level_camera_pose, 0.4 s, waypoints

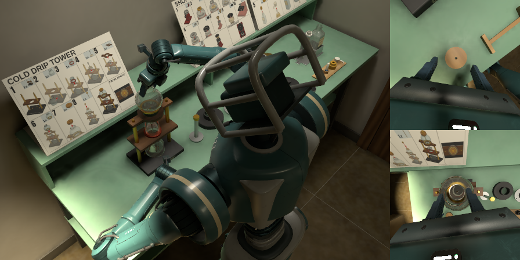R -168 875 1006, -31 92 22, 58 0 82, 51. L -85 1191 779, 4 95 32, 99 0 -11, 79. Base. Camera 1244, 0 74 68, 100 0 0
R458719501469592522558500582051 L479798445504595532599500489079 B500500500

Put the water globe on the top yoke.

R458721501468592522558500582043
